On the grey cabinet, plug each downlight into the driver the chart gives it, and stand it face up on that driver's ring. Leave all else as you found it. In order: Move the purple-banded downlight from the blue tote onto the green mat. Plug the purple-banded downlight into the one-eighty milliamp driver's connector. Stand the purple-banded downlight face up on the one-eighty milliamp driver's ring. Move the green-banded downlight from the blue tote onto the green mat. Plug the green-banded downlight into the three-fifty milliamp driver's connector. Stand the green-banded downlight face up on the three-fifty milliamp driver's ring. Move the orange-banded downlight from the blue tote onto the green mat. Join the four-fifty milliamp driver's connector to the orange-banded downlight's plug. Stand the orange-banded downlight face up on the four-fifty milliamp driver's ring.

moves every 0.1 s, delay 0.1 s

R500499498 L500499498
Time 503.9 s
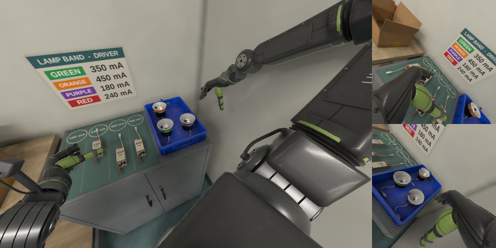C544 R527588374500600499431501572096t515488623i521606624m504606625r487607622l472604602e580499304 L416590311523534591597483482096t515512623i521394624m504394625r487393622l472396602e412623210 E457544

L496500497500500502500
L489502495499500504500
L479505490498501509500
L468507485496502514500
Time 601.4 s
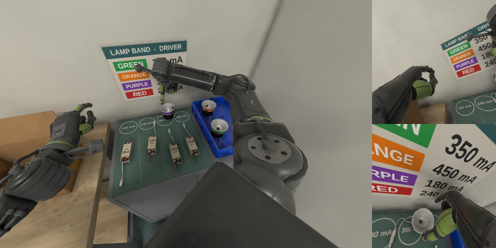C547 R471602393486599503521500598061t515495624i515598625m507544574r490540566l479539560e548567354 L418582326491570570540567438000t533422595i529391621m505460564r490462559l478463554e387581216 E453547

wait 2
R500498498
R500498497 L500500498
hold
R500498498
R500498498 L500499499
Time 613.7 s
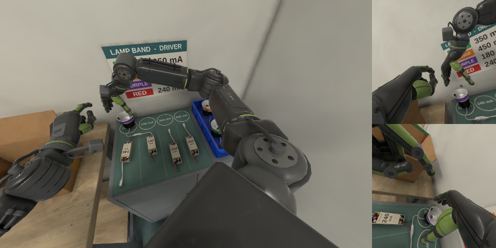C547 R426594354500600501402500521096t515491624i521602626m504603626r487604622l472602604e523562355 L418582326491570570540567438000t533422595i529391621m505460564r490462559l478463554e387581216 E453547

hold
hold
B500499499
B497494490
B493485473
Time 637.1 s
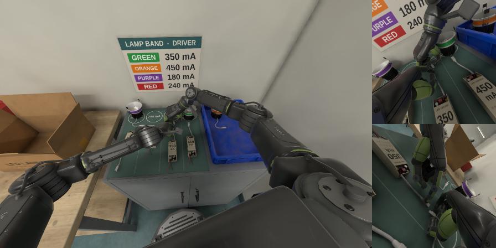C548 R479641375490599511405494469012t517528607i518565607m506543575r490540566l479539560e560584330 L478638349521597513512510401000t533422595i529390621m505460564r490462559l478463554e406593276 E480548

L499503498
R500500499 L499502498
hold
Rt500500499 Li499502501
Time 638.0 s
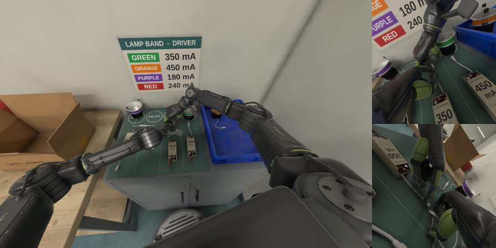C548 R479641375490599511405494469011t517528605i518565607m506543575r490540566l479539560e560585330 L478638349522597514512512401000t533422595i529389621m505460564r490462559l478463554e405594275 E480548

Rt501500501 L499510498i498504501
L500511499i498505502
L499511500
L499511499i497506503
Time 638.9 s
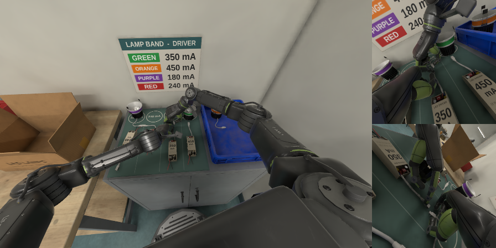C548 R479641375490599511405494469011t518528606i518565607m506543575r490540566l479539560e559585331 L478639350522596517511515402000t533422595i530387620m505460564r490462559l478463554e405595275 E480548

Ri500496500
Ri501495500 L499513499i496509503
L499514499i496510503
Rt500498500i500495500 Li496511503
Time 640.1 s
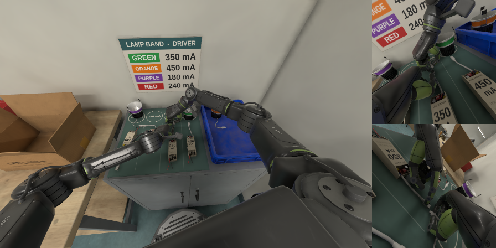C548 R479641376490599511405494469000t518534606i520553607m506543572r490540564l479539557e559585331 L478640350523595519511517402000t533422595i529386620m505460564r490462559l478463554e405596275 E480548

Rt502518490i503483488m500500497r500500497 Li496516505
R500501501m500500497l501501498 L499515499
Rm500500497r500500497l500501498 Li496517505
R500501501
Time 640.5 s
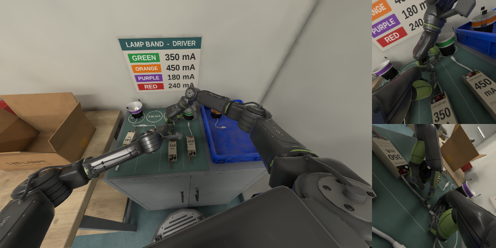C548 R479641376490599511405494469000t517534606i519554608m506543569r490540561l479540555e559585331 L478640350523595519512517402000t533422595i529387620m505460564r490462559l478463554e405596275 E480548

Ri504482487m500500497r500501497l500500498 Li495517505
Li495518506
Rm500500497r500501498l500501498
R500501501500502501500 Li495519506
R499501501500506501500
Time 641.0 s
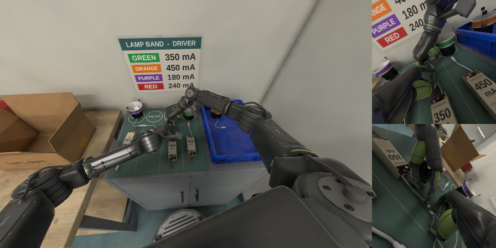C548 R479641376490599511405493470000t517534607i519554608m506543564r490541557l478541552e560585331 L478640350523595520512517402000t533422595i529388621m505460564r490462559l478463554e405596275 E480548

R498501501500509500500m500501499r500501499l500501499 Li495518505
R498500501500510500500
R498500500500510500500 Li496518505
R498500500500510500500t502516490i503484488m500501499r499501499e507496500 Li496519505
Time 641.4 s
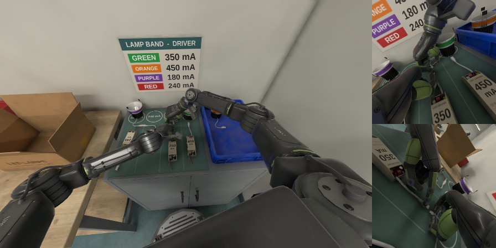C548 R478641376492599513402494484000t517534607i519553608m506544563r490542557l478542551e563585331 L478639350523595520512518402000t533422595i529389621m505460564r490462559l478463554e405596275 E480548

R499500499500508500500t502511494i503488492l500500499
R500500497t502509495i502490494r500501499 Li495519505
R500500497t501508495i502491494r500501499 Li495519505
hold
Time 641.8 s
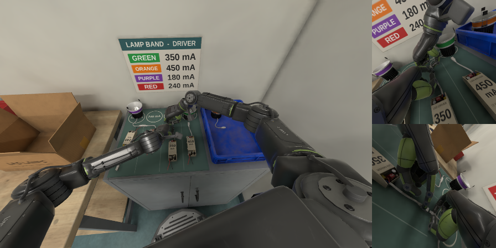C548 R478641375493599513401494491000t518534607i519554608m506545562r490542556l478542550e565584330 L478640350523595520512518402000t533422595i529389621m505460564r490462559l478463554e405596275 E480548

Rr500501500 Li495520505
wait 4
Li495520504
hold
Li495521504
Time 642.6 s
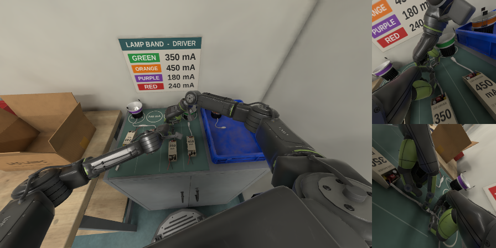C548 R478641375493599513401494491000t518534607i519554608m506545562r490543556l478542550e565584330 L478640350523595520512518402000t533422595i529389621m505460564r490462559l478463554e405596275 E480548

Li495521505
Li495522505
hold
R500501501
Li495523505
Ri502490494l501500501
Rt501510494i502488492
Rt502512493i503487491 Li494523506
Rt502515491i504484489 Li494524506
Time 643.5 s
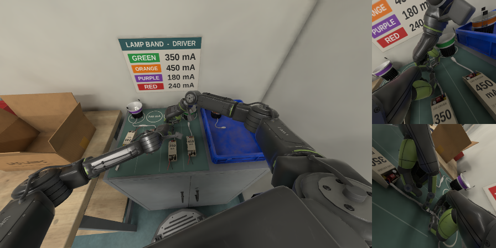C548 R478641375493599513401494491000t518534606i519554608m506545562r490543556l478542551e564584330 L478640351523595520512518402000t533422595i529390621m505460564r490462559l478463554e405596275 E480548

R501501500t502517490i503483488
R501501499t502518489i504482487 Li495523506
R501501499
R501501498
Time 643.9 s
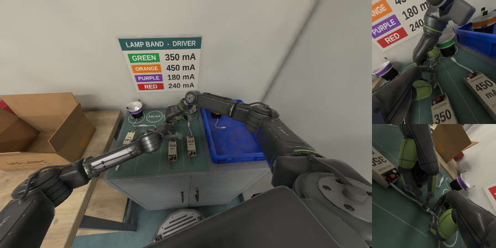C548 R478641375493599514401494491000t517534607i519554608m506545562r490543556l478542551e565584330 L478639351523595520512518402000t533422595i529390622m505460564r490462559l478463554e405596275 E480548

hold
hold
hold
Li495522505
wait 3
R500501498
R501501497 Li495522504
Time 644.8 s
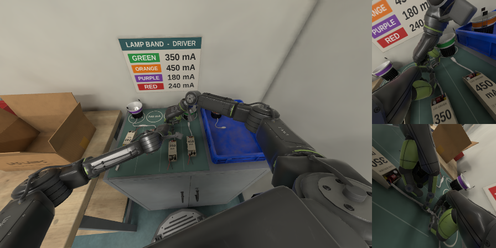C548 R478641374493599513401494491000t517534607i519554608m506545562r490543556l478542551e565584330 L478639351523595520512518402000t533422595i529390622m505460564r490462559l478463554e405596275 E480548

R501501496
R500501496 L499517496
R500501495499502500500
R500501495
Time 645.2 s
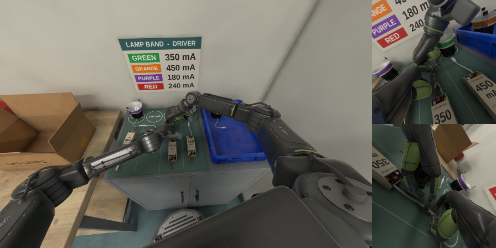C548 R478641373492599514401494491000t517534607i519554608m506545562r490543556l478542551e566584330 L478639351523595520512518402000t533422595i529391621m505460564r490462559l478463554e405596274 E480548

hold
hold
R500501496500499500500 L499516495i495522505
hold
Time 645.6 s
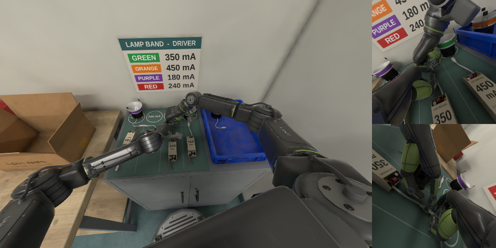C548 R478641373492599513401493492000t516535607i519554609m506545562r490543556l478542551e567584329 L478639350523595520512518402000t533422595i529391621m505460564r490462559l478463554e405596274 E480548

Li495521505
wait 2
R500501501 Li495521505
R500501506500501500500
R500501507500505500500
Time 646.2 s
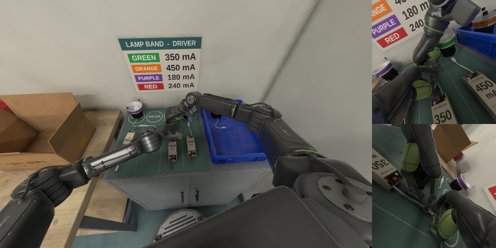C548 R478641373492599513401493492000t517534607i519554608m506545562r490543556l478542551e566584330 L478639350523595520512517402000t533422595i529390621m505460564r490462559l478463554e405596274 E480548

R500501504500509500500
R500501500
R500501498
hold
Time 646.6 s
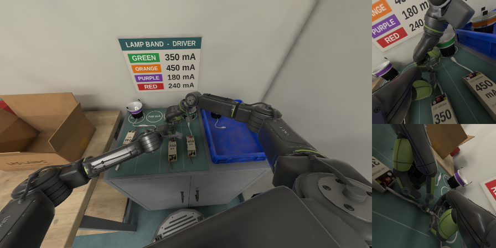C548 R478641375493599514400493500000t517534607i519554608m506545562r490543556l478542551e567584330 L478639351523595519512517402000t533422595i529390621m505460564r490462559l478463554e405596275 E480548

hold
hold
Li495522505
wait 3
R500501498
R500501496
R500501496500501500500
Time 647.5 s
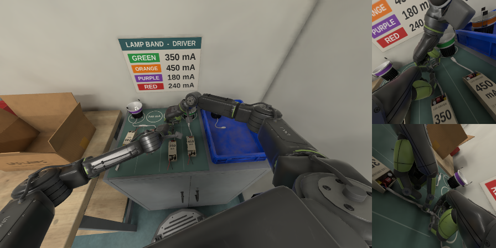C548 R478641374493599514400493500000t517534607i519554608m506545562r490543556l478542551e567584330 L478639351523595520512517402000t533422595i529390621m505460564r490462559l478463554e405596275 E480548

R501501496
R501501495500501500500t504517489
R500501494500502500500
R500501495
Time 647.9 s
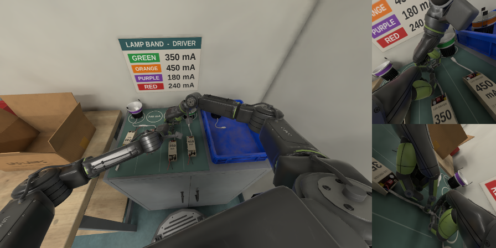C548 R478641373494599514400493503000t517534607i519554609m506545562r490543556l478542551e569584329 L478639350523595520512517402000t533422595i529390621m505460564r490462559l478463554e405596274 E480548

Li495522505
hold
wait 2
R500501494
R500501492498500500500
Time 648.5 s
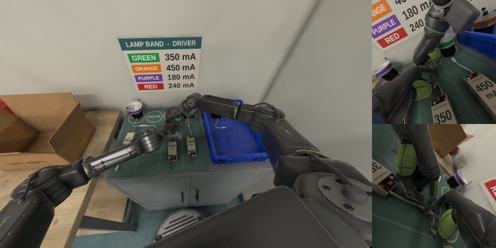C548 R479641372494599515400493503000t517535607i519554609m506545562r490543556l478542551e569584329 L478639350523595520512517402000t533422595i529391621m505460564r490462559l478463554e405596274 E480548

R499502491497501500500
R499502490497503499500 Li495521505
R499502490497502499500
R499502492498499500500 Li496520505
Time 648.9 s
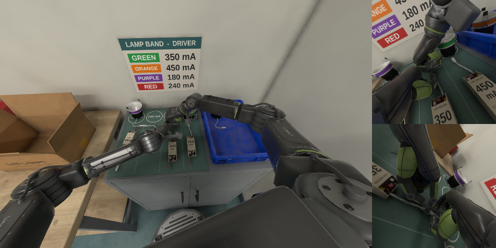C548 R479641371494599512400494507000t516535606i519554609m506545562r490543556l478542551e569583329 L478639350523595520512518402000t533422595i528391622m505460564r490462559l478463554e405596274 E480548

R498502492498497500500
R498502492499496500500
R498502492
R498502492499500499500
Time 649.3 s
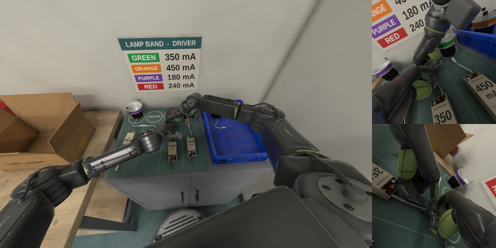C548 R479641371494599511400493503000t516535606i519554609m506545562r490543556l478542551e569584329 L478639350523595520512518402000t533422595i529391622m505460564r490462559l478463554e405596274 E480548

R499502491499502499500 Li496519505
R499502491499501500500
hold
Li496518504
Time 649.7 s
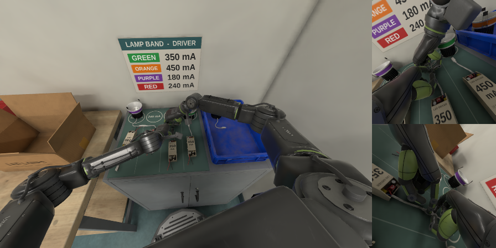C548 R479641370494599511400493505000t515535606i519554609m506545562r490543556l478542551e570584328 L478639350523595520512518402000t533422595i529391622m505460564r490462559l478463554e405596274 E480548

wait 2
R498502496t506517490i504482486
R498502500 Li496517504
R498502501
R498502501
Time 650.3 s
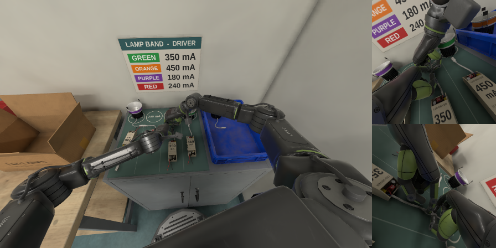C548 R478641371494599510400494505000t516535606i519554609m506545562r490543556l478542551e568584329 L478639350523595520512517402000t533422595i529390621m505460564r490462559l478463554e405596274 E480548

hold
L499516497
Li495520505
hold
Rt505513493i503486490
Rt502505498i501495497
R498502500t500499500i500501500
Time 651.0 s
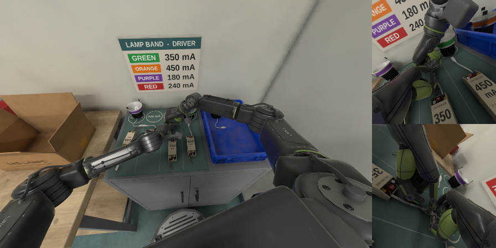C548 R478641372494599510400494505000t516534606i519554608m506545562r490543556l478542551e568584330 L478639351523595520512517402000t533422595i529389621m505460564r490462559l478463554e405596275 E480548

Rt500496501i500503500 Li495520505
R499501499t500494501i499506500
Rt500490500i498514500m500499505r500498503l501498502 Li495520505
Rt501490500i498513499m500498507r500499503l500499503
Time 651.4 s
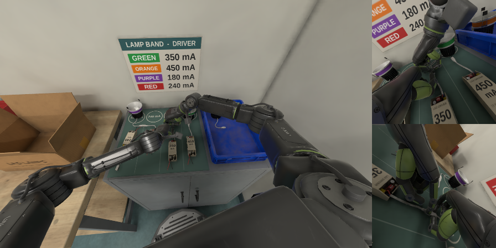C548 R478641371494599510400494505006t516531606i519558608m506545562r490543556l478542551e568584330 L478639350523595520512517402000t533422595i529390621m505460564r490462559l478463554e405596275 E480548

Rt501491501i499507500m500499508r500498506l501498506 Li495521505
Rt502494501i500501500m500500506r500499503l500499505
Rt501497500i500498500m500500505l500499502
R500501500t502498501r500500502l500500502
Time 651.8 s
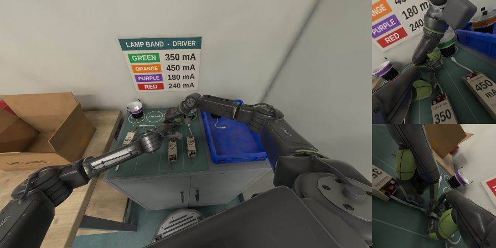C548 R478641371494599510400494505018t517522606i517567608m506544572r490541561l479539557e568584330 L478639350523595520511517402000t533422595i529390621m505460564r490462559l478463554e405596275 E480548

Rt501499501i500499500
Ri500501500r500499504l501500503
R500499500t500503500 L498514496
R500497500t500502500i500499499l500500501 L499511496
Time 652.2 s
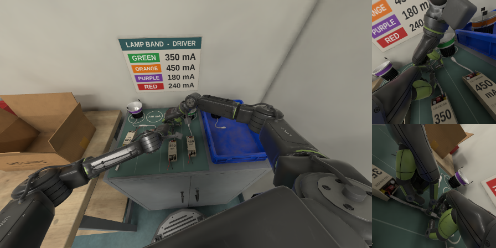C548 R478641371494599510400494505018t517522606i517567608m506543574r490540565l479539559e568584330 L478639350523595519512517402000t533422595i529390621m505460564r490462559l478463554e405596275 E480548

R500491500t500505499i501495498m500500498r500500498l500500498 L499505496
R500484499500501500500t500508498i501492497m500500497r500500497 L499498496
R500474499500502501500t500502501i500502501m500500501r500500501l500500501 L499488493
R500465499499504501500t500499501i499505502l500500502 L499478490i496517503
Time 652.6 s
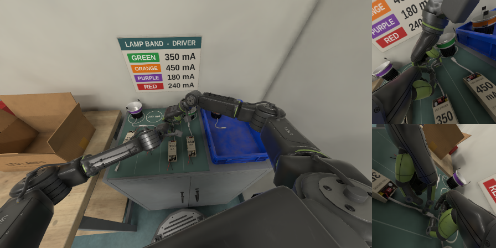C548 R478635370494599510400493506009t517529605i518562606m506543572r490540564l479539558e570581329 L478637348522596515512513401000t533422595i525404625m505460564r490462559l478463554e405594274 E480548

R500457498499505501500r500500502 L499468488i499508501e494482507
R499453498499506502500r500500501 L499462485i503490498e492480506
R501456499498508502500 L498460482i504485497e492481504
R503462501497510503500 L497458480i504486497e491482502
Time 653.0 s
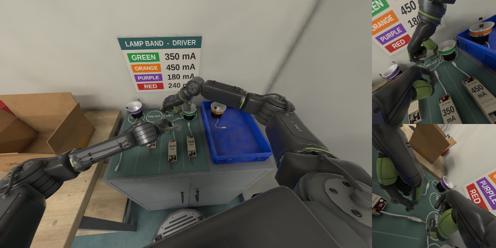C548 R478616370492599508402491516014t517526606i517567608m506543574r490540566l478539560e573573330 L477622342522597513512511401000t533422595i526402625m505460564r490462559l478463554e401586276 E480548

R506471502496513504500 L493459481501500500500i502489497e489481500
R509480503496515504500 L486462484504499501500i501493498
R510487504496516504500 L477469490506498501500
R511491505496517505500t500498500i500503500 L468474495509497501500
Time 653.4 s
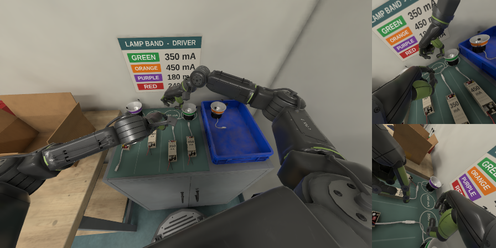C548 R482607372488599504408487537014t517526606i517567608m506543574r490540566l478539560e577570329 L472606336521596519513516402000t533422595i529391622m505460564r490462559l478463554e395579274 E480548

R511494505496518505500t498488504i498514505e511497496 L461479500511496501500
R511495505495518505500t499484512i498522516e511495496 L457481502513496501500
R512495505495518505500t498477517i498527516e509499496 L455483503514496501500
R512496504496518504500t502480513e508500496 L455483504514496501500
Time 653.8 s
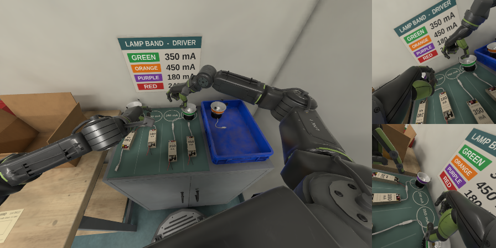C548 R487605375482598501423485562043t516510619i515591623m506543574r490540566l478539560e583569327 L454597338517591538518535408000t533422595i529390622m505460564r490462559l478463554e383577261 E480548

R512497504496518504500t500486506 L455484504513496501500
R511497504496518505500t499494501 L455483504513496501500
R512497504495518505500t498498500 L456484504514496501500e483496464
R512496504495517505500 L456483504514496501500
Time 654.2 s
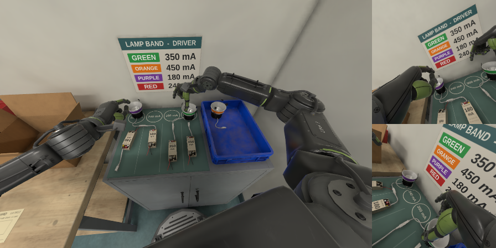C548 R492604377475597501443485581060t515496625i515599625m506543574r490540566l478539560e587569325 L434590341512582556523553418000t533422595i529390622m505460564r490462559l478463554e375576245 E480548

R512497505496517505500 L459485504513496501500
R511497505496518505500 L464487503511496500500
R512497505495518505500 L474490502508497500500
R512497504495518504500 L483493502506498500500
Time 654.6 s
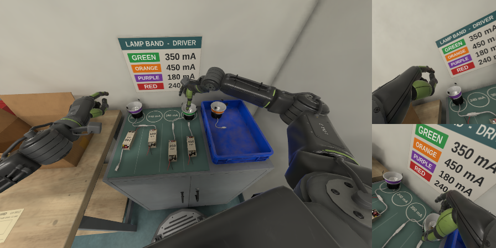C548 R497603380468595501468488594061t515495624i515599625m506543574r490540566l478539560e589570324 L419584343508572569526565429000t533422595i529390622m505460564r490462559l478463554e371575234 E480548

R512497504496518504500 L491496501
R512497504496518505500
R512497504496518505500
R512497504496517505500e499497501
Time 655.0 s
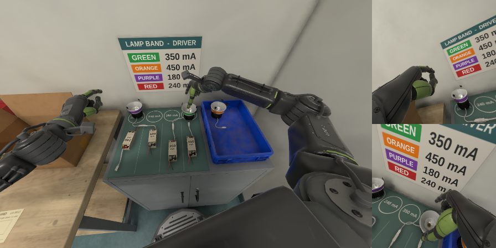C548 R501602383463593505495493600061t515495624i515599625m506543574r490540566l478539560e590571323 L416583343508570571526567430000t533422595i529390622m505460564r490462559l478463554e371575232 E480548

R511497504496516504500
R510497503496514504500
R506498502497510503500
R504498501498507501500
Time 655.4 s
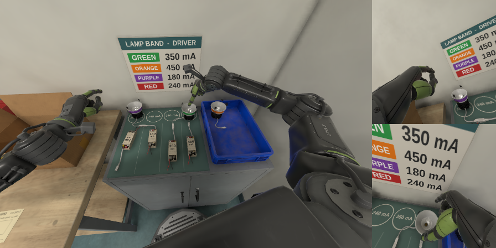C548 R505601385459591507516499599061t515495624i515599625m506543574r490540566l478539560e590570323 L416583343508570571526567430000t533422595i529390622m505460564r490462559l478463554e371575232 E480548

R502498500499504501500 L500499499501500501500
hold
R501499499 L500499498500500500500
hold
hold
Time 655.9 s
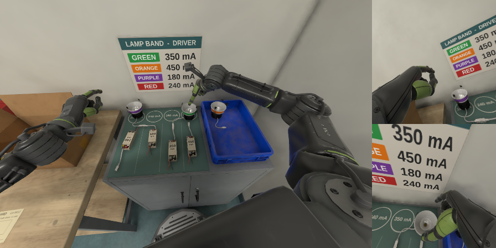C548 R506601385458591508520500598061t515495624i515599625m506543574r490540566l478539560e590570324 L416583343507570571526567431000t533422595i529390622m505460564r490462559l478463554e371575232 E480548

hold
hold
R500498498
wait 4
Rt500499500i501501500m499500506r500500502
Rt500496500i504504500m498508527r499500518l501497507
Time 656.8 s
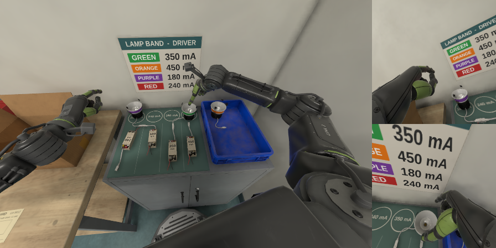C548 R506601385458591508520500598061t515495624i515599625m506543576r490540567l478539560e590570324 L416583343507570571526567431000t533422595i529390622m505460564r490462559l478463554e371575232 E480548

Rt500494499i505506499m498533545r498517545l500504531
Rt500494499i505505499m498556542r497548552l496531547
Rm499549523r498564535l492562534
Rm501529506r500544512l493556512
